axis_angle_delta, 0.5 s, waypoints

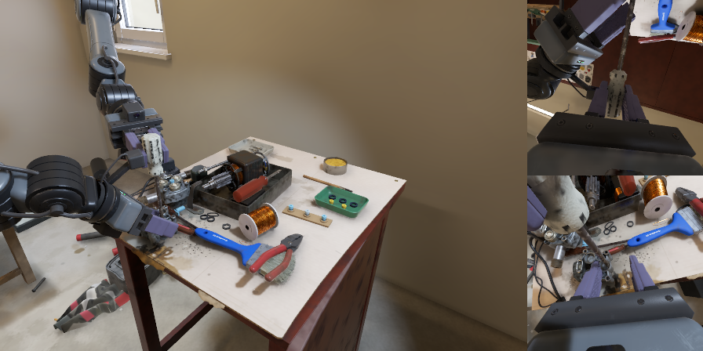R 304 56 57, 5 72 -70, 100 -8 -2, 50. L 291 73 188, 92 -31 -25, 32 95 -1, 28. Base. Camera 768 -255 440, -51 72 -47, 81 59 1

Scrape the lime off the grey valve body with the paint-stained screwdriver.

right position: -0.1 -0.1 -0.6; rotation: -0.80 -0.57 -0.18 1.1; gripper: 5.0
left position: -0.7 -1.3 -0.3; rotation: 0.93 0.34 0.14 1.0; gripper: 0.0
base: 0.0 0.0 0.0
